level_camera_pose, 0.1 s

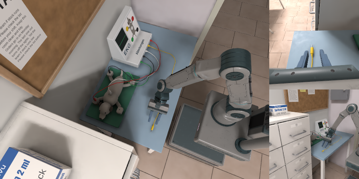R 77 967 214, -26 69 -68, -95 -5 32, 34. Base. Camera 1022, -3 92 39, 100 3 0
R519742304474569432405495532034 B500500500

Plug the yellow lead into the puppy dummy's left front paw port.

R521744302472565429407499536034
